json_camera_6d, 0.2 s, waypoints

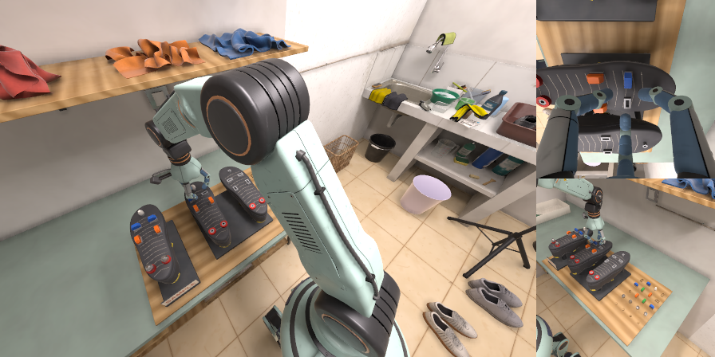R -263 42 650, -1 67 75, -13 -74 66, 43, tips 0 -29 146, 25 15 147, -26 15 146. Base. Camera 714, 0 -67 -75
{"arm": {"position": [-0.263, 0.042, 0.650], "rotation": [-0.991, 0.092, -0.094, -0.131, -0.740, 0.660], "gripper": 0.043, "thumb": [0.000, -0.029, 0.146], "index": [0.025, 0.015, 0.147], "middle": [-0.026, 0.015, 0.146]}, "base": [0.000, 0.000, 0.000]}

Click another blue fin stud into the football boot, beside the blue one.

{"arm": {"position": [-0.215, 0.018, 0.671], "rotation": [-0.991, 0.093, -0.092, -0.130, -0.740, 0.660], "gripper": 0.042, "thumb": [0.000, -0.029, 0.146], "index": [0.025, 0.015, 0.146], "middle": [-0.025, 0.014, 0.146]}, "base": [0.000, 0.000, 0.000]}
